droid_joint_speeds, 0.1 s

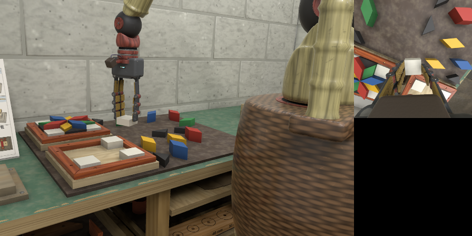R joints -8 21 35 89 0 33 81, 611 76 966, 0 0 -100, -96 -28 0, 48. Torso joints 343. Base. Camera -138 673 1186, 65 -73 -23, -74 -67 5

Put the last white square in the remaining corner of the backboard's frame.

[-0.38, 0.01, -0.04, -0.04, -0.03, 0.07, 0.88, 0.70, 0.000, 0.000, 0.000, 0.00]
